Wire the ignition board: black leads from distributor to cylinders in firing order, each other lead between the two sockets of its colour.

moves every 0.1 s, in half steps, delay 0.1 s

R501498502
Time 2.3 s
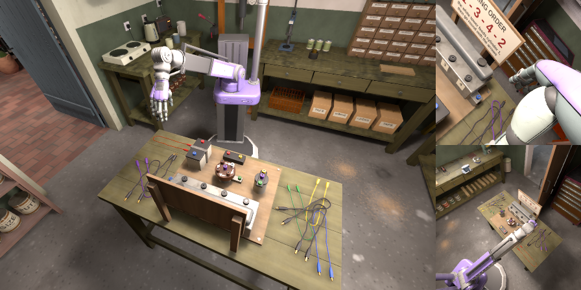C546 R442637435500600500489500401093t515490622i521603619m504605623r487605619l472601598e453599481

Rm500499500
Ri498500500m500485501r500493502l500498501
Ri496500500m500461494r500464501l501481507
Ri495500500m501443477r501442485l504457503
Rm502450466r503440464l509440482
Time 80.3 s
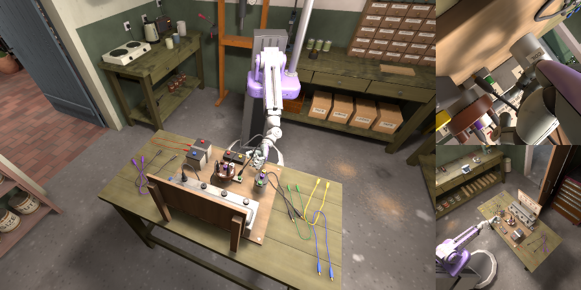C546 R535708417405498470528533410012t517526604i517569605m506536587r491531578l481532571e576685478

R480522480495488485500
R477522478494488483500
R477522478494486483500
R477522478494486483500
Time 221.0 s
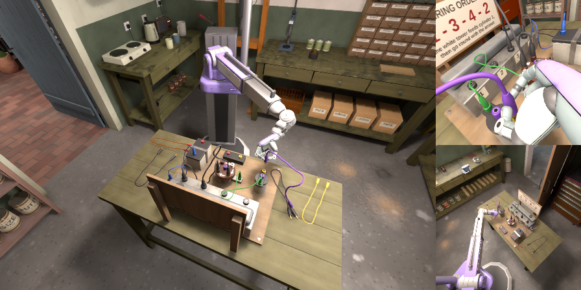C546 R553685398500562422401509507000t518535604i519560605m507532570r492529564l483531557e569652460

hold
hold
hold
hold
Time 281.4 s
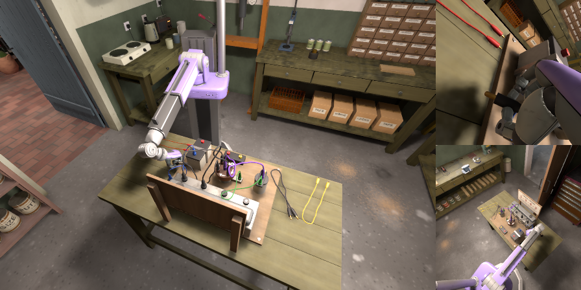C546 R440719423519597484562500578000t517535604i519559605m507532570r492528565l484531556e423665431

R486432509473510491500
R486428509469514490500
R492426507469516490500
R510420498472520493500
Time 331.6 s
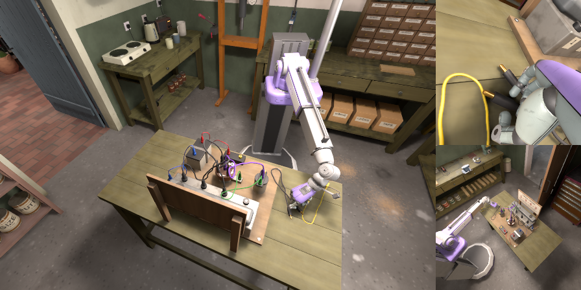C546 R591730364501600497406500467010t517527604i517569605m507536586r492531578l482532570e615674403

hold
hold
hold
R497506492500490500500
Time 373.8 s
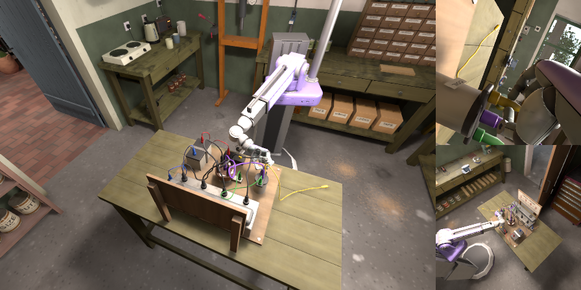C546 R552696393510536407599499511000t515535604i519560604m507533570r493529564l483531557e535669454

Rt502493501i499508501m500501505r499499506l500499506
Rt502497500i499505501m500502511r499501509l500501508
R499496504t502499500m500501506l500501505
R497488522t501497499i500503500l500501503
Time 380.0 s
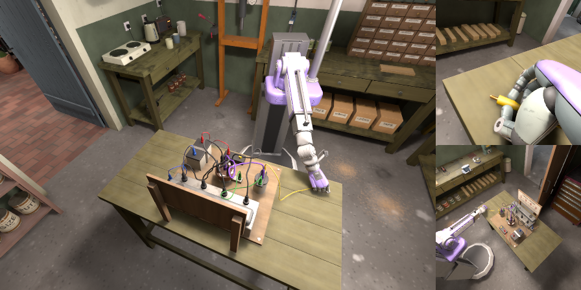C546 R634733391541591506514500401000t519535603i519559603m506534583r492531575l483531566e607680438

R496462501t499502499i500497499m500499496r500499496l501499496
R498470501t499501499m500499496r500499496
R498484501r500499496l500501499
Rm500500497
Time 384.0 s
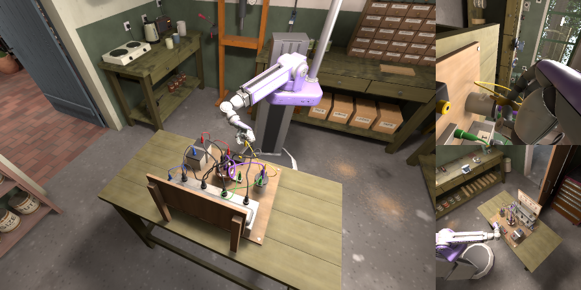C546 R532694434491551414598490484000t519536604i519560605m507533576r492530568l483531560e530663492

R476496494475500513500
R485520488486500507500
R493528487
R500516494
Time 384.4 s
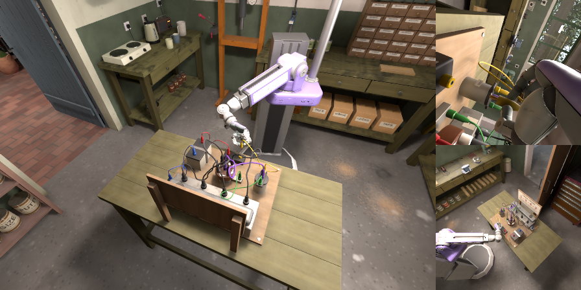C546 R528695432488536407599495486000t519536604i519560605m507533576r492530568l483531560e526667493

Ri501496498r499500500l500500502
Rm500500501
hold
Rr500500499
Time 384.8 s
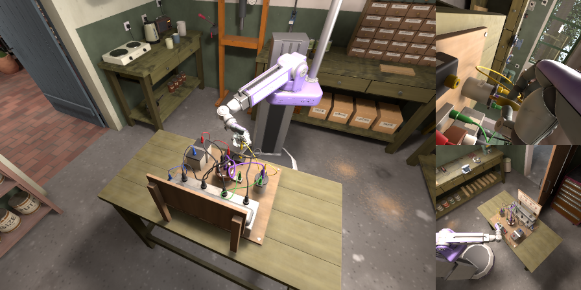C546 R528696431488536407599495486000t519536604i519559605m507533576r492530569l482531561e526669493

hold
hold
hold
R500520500
R500544500498500501500
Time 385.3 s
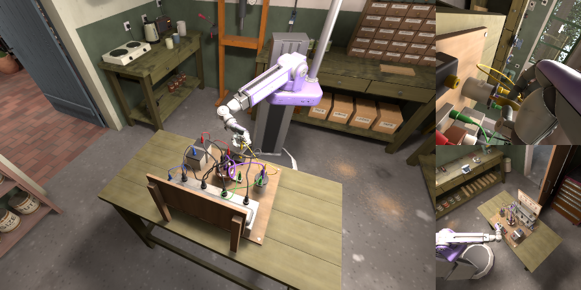C546 R528696431488536408599495486000t519536604i519559605m507533576r492530569l482531562e526669493

R500552500
R500548500
R500534500
R501518502
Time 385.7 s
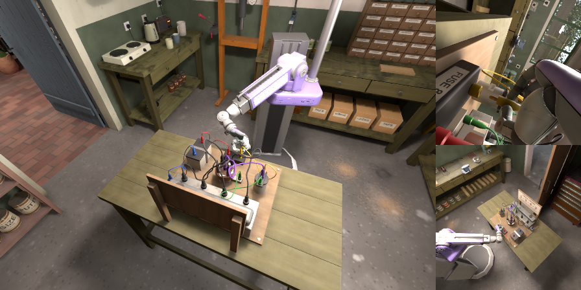C546 R528707431488535407599495486000t519536604i519559605m507533576r492530569l482531562e526678492

R501510502
R500508500
R500504500
hold
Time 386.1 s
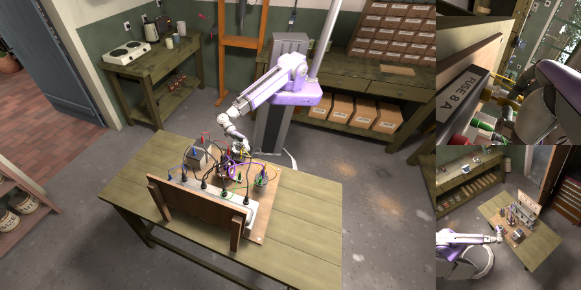C546 R528710431488535407599495486000t518536604i519559604m507533576r492530569l482531562e526680492

Rt501502498i501496497m500500499r500500498l501500500
Rt501503498i501495497m500500497r500500496l501500499
Rt501505497i501493496l501500498
R500504500t501510494i502489493
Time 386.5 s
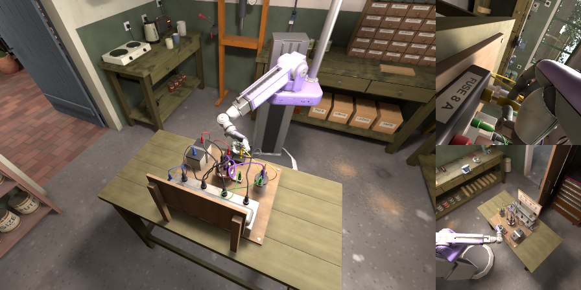C546 R528710431488535407599495486000t518536604i519559604m507533575r492530568l483530561e526680492

R499508498t502515491i503485489m500500499r500500497
R499510498i503485490m500499498l501500499
R499512498t502517490i502485491m500499497r500500497
R499514498l501501499
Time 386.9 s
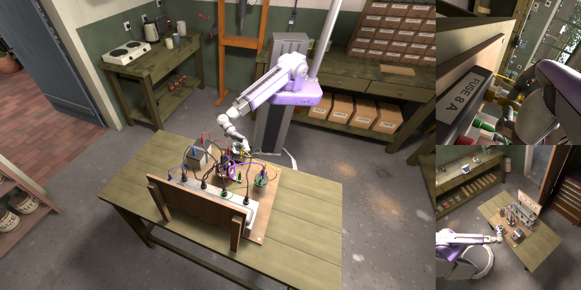C546 R527711431488535407599495486000t518536604i520557602m507533573r492529566l483530559e525681492

R499516498i503486492
R499520496
R499518496
Rt504516490i503485491m500500499l501500500
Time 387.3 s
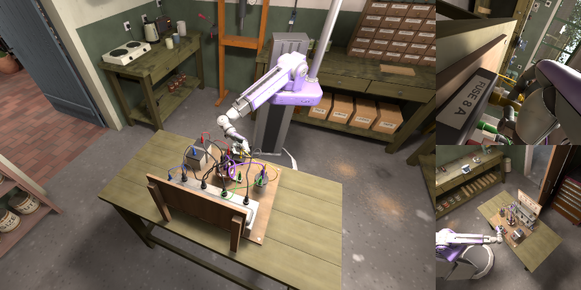C546 R528713431488535407599495486000t516537604i519558603m507532571r492530564l483531557e525683492

hold
hold
R499504498
R499496498t504512493i502488493
R499496498t501504498i501496498l501500500
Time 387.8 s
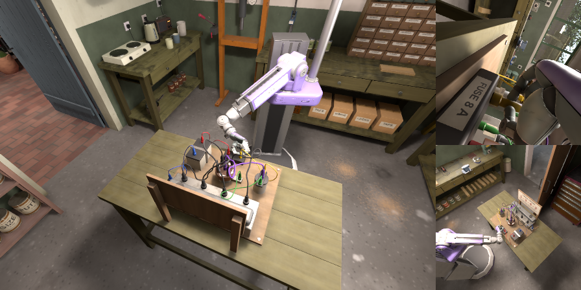C546 R528713431488536407599495486000t515537604i519557603m507532570r492530564l483531557e525683492

Rt499500500i499500500r500500501l500500501
Rt498499500i499501500r500500501l500500501
Rt499499500r500500499l501500500
Rt499499500i500501500r500500499l500500499
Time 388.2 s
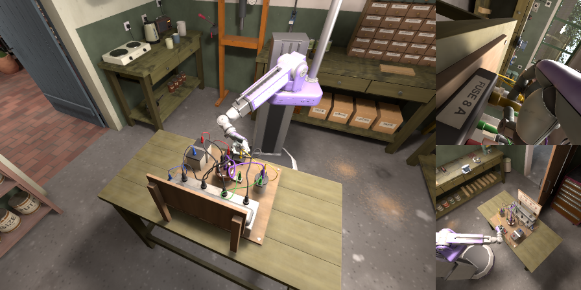C546 R528713431488536407599495486000t515536605i519560603m507532570r493529565l483531557e525683492

Rt499497499i499502500
Rt500493498i499507501m500501505r499500503l500500503
Rt502493499i499508501m500502507r499500507l500501505
Rt503496500i499505501m500501507r499500506l500501509
Rt502500501i499501501m499502511l500500505
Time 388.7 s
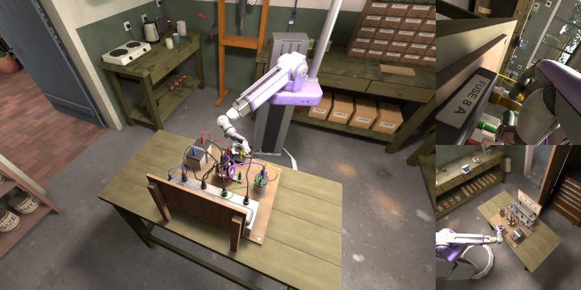C546 R527713431488535407599495486006t515529603i518566604m507533574r492529567l482531559e525683492

Ri500499501m499502510r500501503l500500506
Rt501501500r500501503l500500505
Rr500501503l500501506
Rm500501501r500501503l501501503
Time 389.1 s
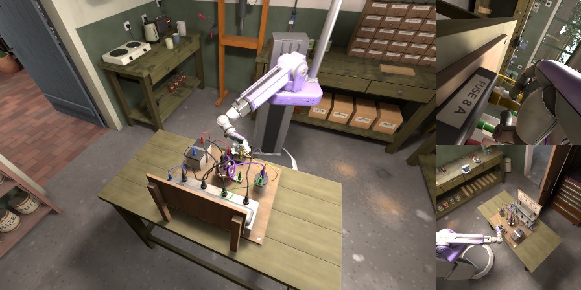C546 R527713431488535407599495486007t517529604i518567605m506535585r492530573l482531567e525683492

R501496504t500498500i500501500m500501501r499501503l501501502
R504484518l500501502
R506468536
R499454556t499496500i499504500
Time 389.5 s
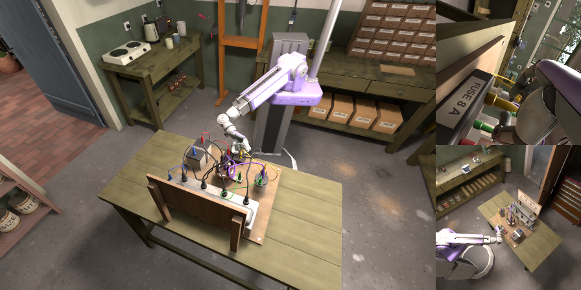C546 R528710434488535407599495486010t517527604i518568606m506536587r491532578l481532570e526682494

R486446573t499493501i499507499
R473446580t499491503i499510500l501500500
R466446582t499492503i499509501
R462446584
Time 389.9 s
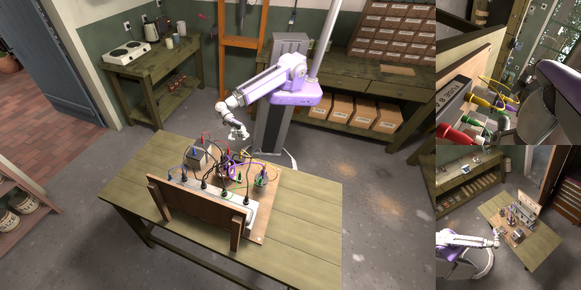C546 R524699450488535407599495486022t516519606i517576605m506536587r491532578l481532570e525672506

R460446584i499502501
R461446582
R464448577
R469458562
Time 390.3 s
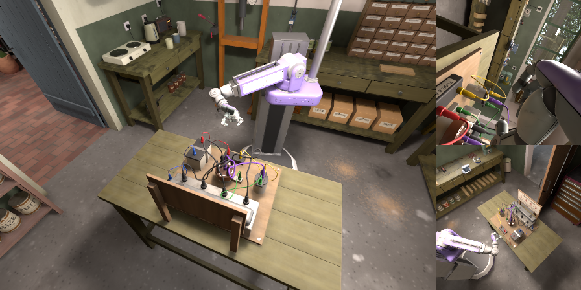C546 R516687468488535407599495486027t516516607i516580607m506536587r491532578l481532570e519663521

R478470544
R487484524
hold
hold
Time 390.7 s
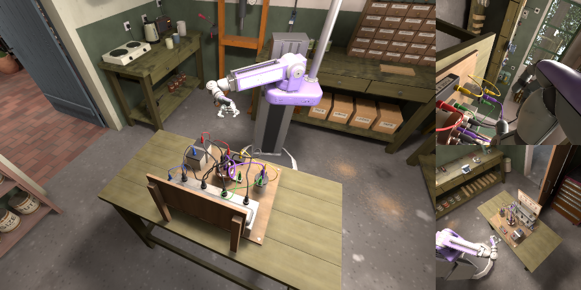C546 R512682476488535407599495486027t516516607i516580607m506536587r491532578l481532570e515658529

hold
hold
hold
R501500497
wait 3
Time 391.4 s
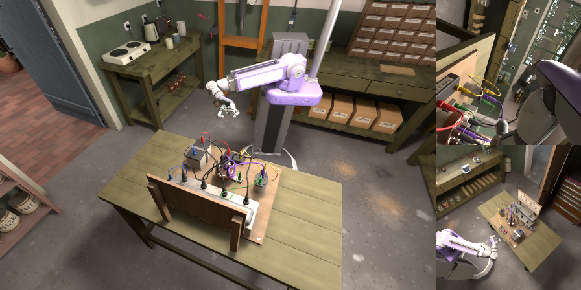C546 R512682476488535407599495486027t516516607i516580607m506536587r491532578l481532570e514658529

hold
hold
hold
hold
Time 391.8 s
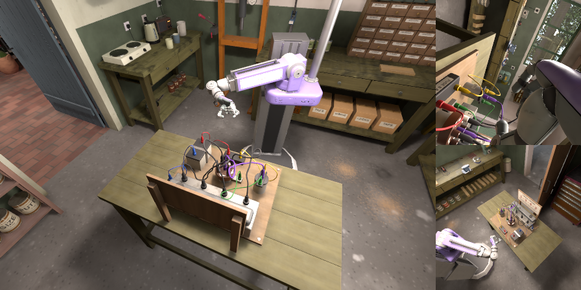C546 R512682476488535407599495486027t516516607i516580607m506536587r491532578l481532570e514658529

hold
hold
hold
hold
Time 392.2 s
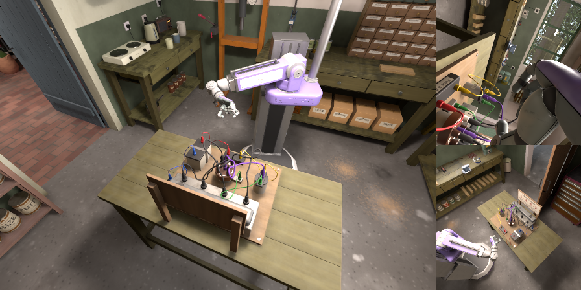C546 R512682476488535407599495486027t516516607i516580607m506536587r491532578l481532570e514658529

done
